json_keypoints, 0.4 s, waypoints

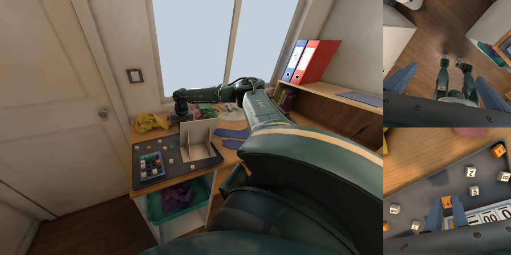R 504 -454 63, 0 0 -100, -65 -76 0, 18. L 380 170 335, 0 0 -100, 0 -100 0, 110. Base. Head -48 36. Camera 87 -65 503, 54 -60 -59, -74 -67 0
{"right": {"points": [505.0, -453.8, 182.8, 516.7, -439.2, 62.7, 492.2, -468.0, 62.8]}, "left": {"points": [379.7, 170.1, 455.3, 379.8, 105.1, 335.3, 379.7, 235.1, 335.3]}, "base": [0.0, 0.0, 0.000], "head": [-0.837, 0.630]}

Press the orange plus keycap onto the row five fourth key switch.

{"right": {"points": [502.2, -352.0, 207.4, 499.5, -334.6, 87.4, 499.7, -369.9, 87.5]}, "left": {"points": [380.2, 170.3, 455.0, 380.2, 105.2, 335.0, 380.2, 235.2, 335.0]}}
